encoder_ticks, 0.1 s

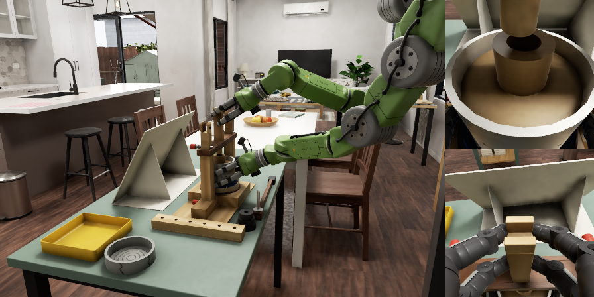R joints -19 -22 49 86 143 69 -85, 614 -84 286, 83 1 -55, -3 -100 -5, 17, tips 18 -16 146, 18 17 146, -18 17 146, -18 -16 146. L joints -41 10 11 53 100 44 -17, 612 -80 91, 90 -3 -43, -4 -100 0, 126, tips 19 71 146, 18 -71 147, -18 -71 147, -18 71 146. Torso joints 845. Base. Camera 259 948 479, 31 -91 -26, -95 -31 -2
1830,1800,2605,3022,3673,2836,1078,17,18,-16,146,18,17,146,-18,17,146,-18,-16,146,1577,2163,2172,2647,3180,2546,1849,126,19,71,146,18,-71,147,-18,-71,147,-18,71,146,845,0,0,2048

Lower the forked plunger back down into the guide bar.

1822,1800,2604,3020,3657,2836,1081,2,18,9,134,18,-20,122,-18,-19,126,-18,19,127,1572,2149,2178,2659,3182,2554,1844,126,19,71,146,18,-72,147,-18,-71,147,-18,71,146,845,0,0,2048
